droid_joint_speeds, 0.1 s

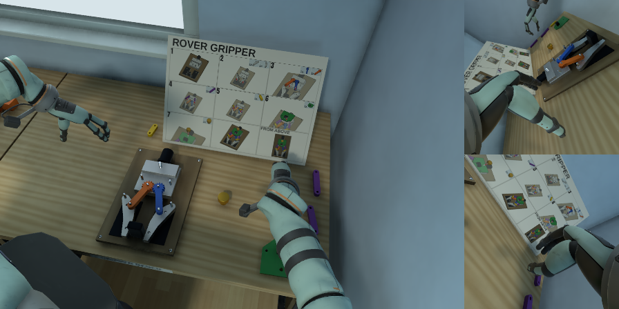R joints 60 68 -65 103 47 -37 50, 592 -224 93, 35 1 -94, 80 51 30, 29, tips 12 18 105, 18 60 105, 3 60 105. L joints 21 53 -4 136 101 -103 35, 380 213 140, 0 0 -100, -66 75 0, 81, tips 13 10 103, 18 -89 104, 3 -90 105. Torso joints 245. Base. Camera 132 -392 785, 52 35 -78, 60 -80 4

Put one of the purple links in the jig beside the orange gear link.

[-0.39, -0.56, 0.62, -0.20, -0.52, -1.21, 1.57, 0.64, 0.000, 0.000, 0.000, 0.000, 0.000, 0.000, 0.000, 0.000, 0.000, 0.00, 0.00, 0.00, 0.00, 0.00, 0.00, 0.01, 0.00, 0.000, 0.000, 0.000, 0.000, 0.000, 0.000, 0.000, 0.000, 0.000, 0.000, 0.000, 0.000, 0.00]
